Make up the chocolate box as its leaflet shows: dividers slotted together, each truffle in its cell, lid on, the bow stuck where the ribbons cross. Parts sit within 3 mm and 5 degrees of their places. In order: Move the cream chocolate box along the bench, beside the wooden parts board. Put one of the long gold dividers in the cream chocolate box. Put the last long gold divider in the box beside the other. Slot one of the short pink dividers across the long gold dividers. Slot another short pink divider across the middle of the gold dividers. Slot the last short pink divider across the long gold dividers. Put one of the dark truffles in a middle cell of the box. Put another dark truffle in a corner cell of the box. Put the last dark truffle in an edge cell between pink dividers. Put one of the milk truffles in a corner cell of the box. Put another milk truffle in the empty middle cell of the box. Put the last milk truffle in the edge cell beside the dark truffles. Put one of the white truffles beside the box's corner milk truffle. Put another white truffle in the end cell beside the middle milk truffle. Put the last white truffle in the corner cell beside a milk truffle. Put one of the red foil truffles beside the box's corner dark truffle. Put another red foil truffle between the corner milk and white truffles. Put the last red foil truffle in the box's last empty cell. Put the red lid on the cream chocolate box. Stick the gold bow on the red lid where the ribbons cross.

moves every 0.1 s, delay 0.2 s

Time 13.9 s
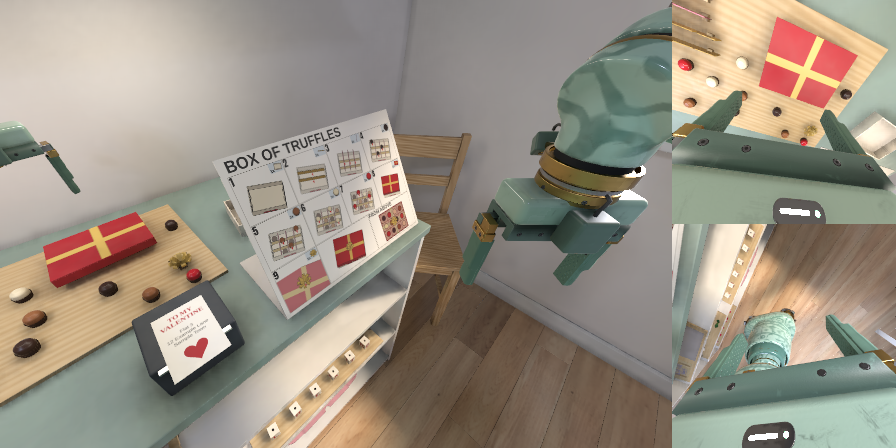C538 R553567306500600499600500497110e616522272 L363567352500600500562500579110e379532285 E501539

B516498496
B516498497
B515498497
B514498496
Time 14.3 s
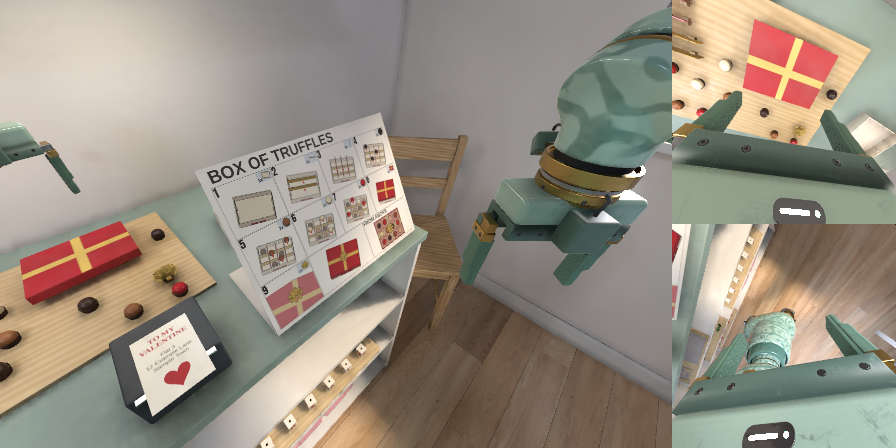C538 R553567306500600499600500497110e616523273 L363567352500600500562500579110e380532285 E501539

B513498496
B513498497
B511498498
B510498498
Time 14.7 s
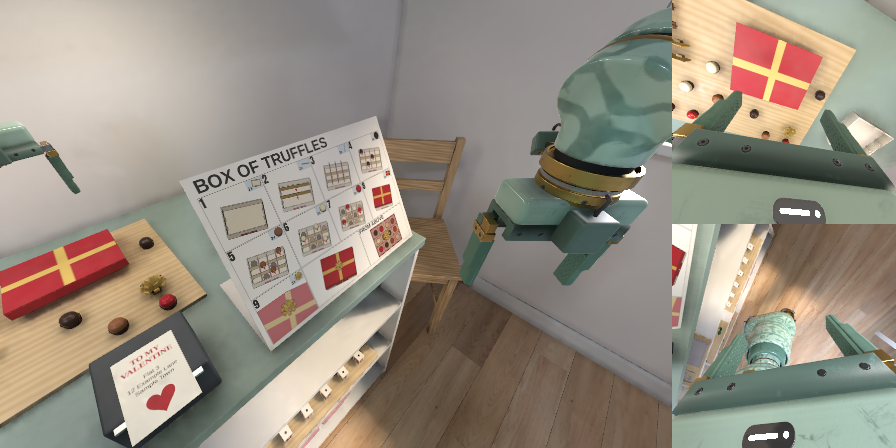C538 R553567306500600499600500497110e616523272 L363567352500600500562500579110e379532285 E501539

B509499497
B509499498
B507499498
B506499498
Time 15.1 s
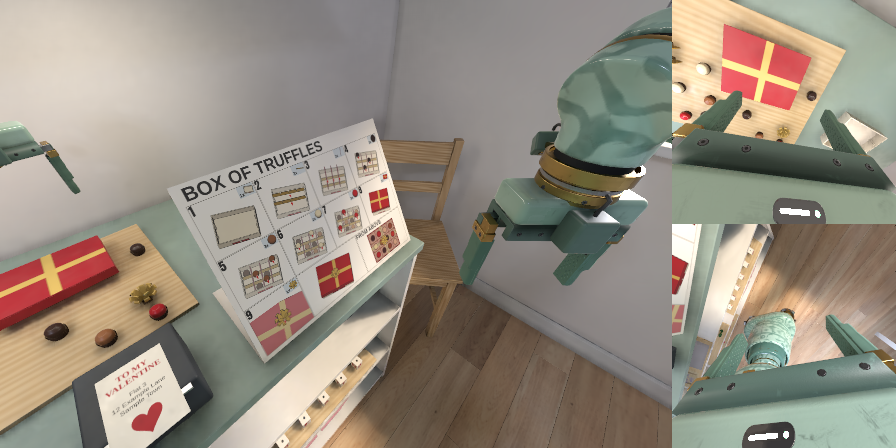C538 R553567306500600499600500497110e616523272 L363567352500600500562500579110e379532285 E501539

B505499499
B504499499
B503500499
B502500500
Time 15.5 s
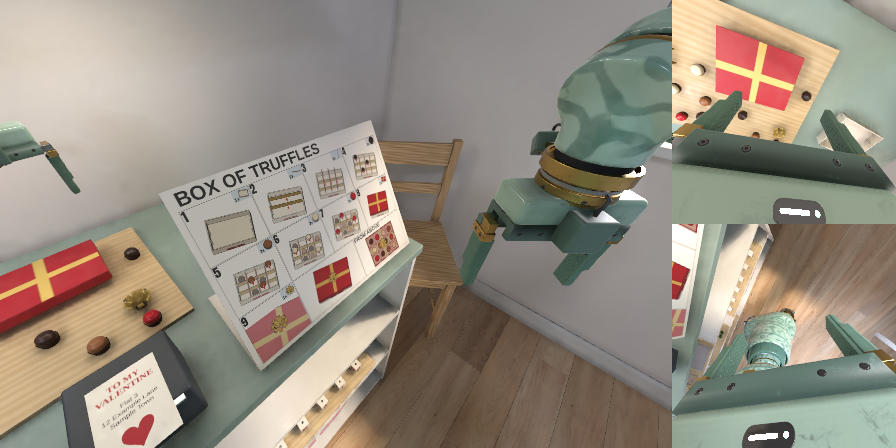C538 R553567306500600499600500497110e616522272 L363567352500600500562500579110e379532285 E501539

hold
hold
L508503502500501500460
L517508505500503500460
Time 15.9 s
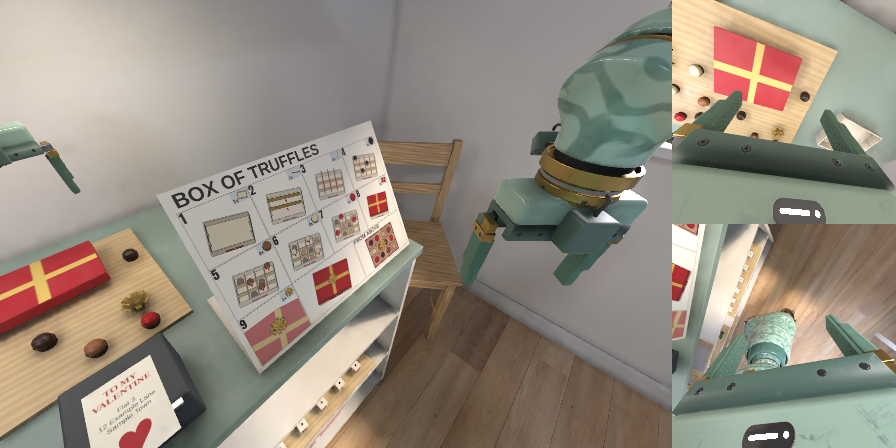C538 R553567306500600499600500497110e616523272 L363567352500600500562500579110e379532285 E501539

L531514509500505500460
L542518512500506500460
L548520514500506500460
L550522515500507499486
